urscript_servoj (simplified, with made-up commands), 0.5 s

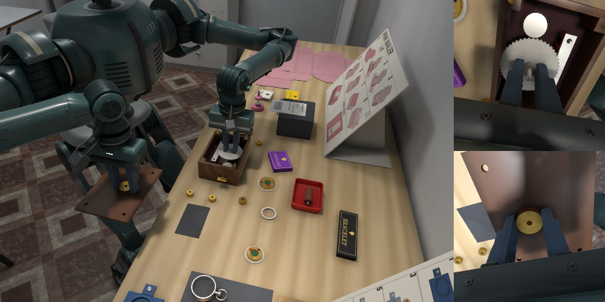R joints 99 62 -91 135 -82 92 -41, 319 -215 133, 0 -1 -100, -92 -40 0, 29. L joints 80 35 -85 120 -97 93 17, 361 95 68, 0 0 -100, -92 -39 0, 15. Torso joints 329. Base. Camera 804 -472 646, -48 60 -63, 77 64 2
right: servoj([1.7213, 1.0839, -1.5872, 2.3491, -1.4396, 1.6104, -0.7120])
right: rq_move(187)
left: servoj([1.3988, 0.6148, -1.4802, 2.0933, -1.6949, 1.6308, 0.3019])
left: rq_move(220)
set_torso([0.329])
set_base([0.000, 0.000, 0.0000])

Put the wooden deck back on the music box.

right: servoj([1.7220, 1.0834, -1.5865, 2.3485, -1.4381, 1.6113, -0.7120])
right: rq_move(255)
left: servoj([1.3941, 0.6170, -1.4833, 2.0951, -1.7032, 1.6254, 0.3014])
left: rq_move(195)
